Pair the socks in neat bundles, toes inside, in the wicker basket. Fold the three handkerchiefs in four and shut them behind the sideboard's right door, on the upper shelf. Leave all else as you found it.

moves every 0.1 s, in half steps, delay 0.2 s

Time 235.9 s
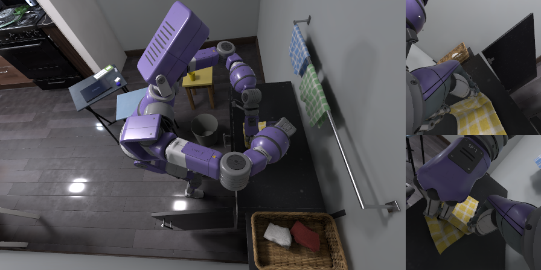C558 R553717369500599487503513599000t516541624i523549625m504545625r487547622e505645302 L528717369500599487504513599000t512457625i522454624m504449626r487453622e506660468

R498508484504500500500 L498508482
R499512476 L499512476504500500500
R500514472504500500500 L498516471504500500500
R500518472504500500500e486508480 L498518471504500500500
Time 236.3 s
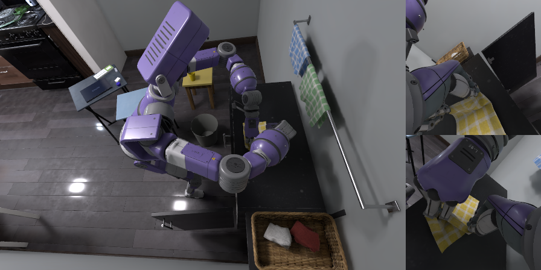C558 R552719366500599489503511599000t516541624i523549625m504545625r487547622e504647299 L527719366499599489504511599000t512457625i522454624m504449626r487453622e508660464

R498522471506502500500 L497520473504500500500
R499522474506502500500 L499522476505500498500e510500468
R499524476504500500500 L497526475507500498500e511500466
R498526478504500500500 L499526476e509504467
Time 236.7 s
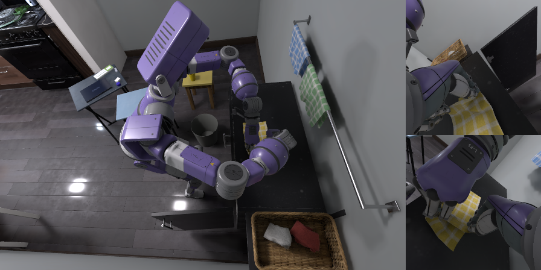C558 R552723361500600493504507600000t516541624i523548625m504545625r487547622e501650295 L527723360499600492504508600000t512457625i522454624m504449626r487453622e511661457

R500526478506500500500 L500526478504500500500
R499528480506500500500 L499526480506500500500
R498530482506500500500 L498530482507500498500
R501524487505500498500 L497524486505500498500
